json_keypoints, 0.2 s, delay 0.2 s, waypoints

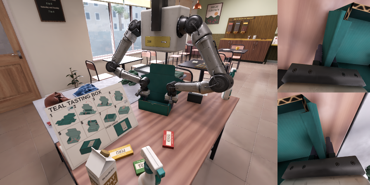R 138 -93 46, 2 -10 -100, 20 -97 10, 15. L 87 151 45, 0 0 -100, 20 -98 0, 13. Base. Camera 940 521 613, -69 -57 -44, -63 78 -3
{"right": {"points": [135.7, -81.5, 165.4, 134.5, -75.7, 44.2, 141.7, -110.0, 47.7]}, "left": {"points": [86.7, 151.1, 165.0, 90.1, 134.6, 45.0, 83.5, 166.6, 44.9]}, "base": [0.0, 0.0, 0.000]}

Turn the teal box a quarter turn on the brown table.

{"right": {"points": [135.7, -80.3, 149.2, 134.8, -78.6, 28.2, 141.3, -109.6, 31.9]}, "left": {"points": [85.8, 152.3, 163.7, 89.1, 136.1, 43.7, 82.5, 168.3, 43.7]}}
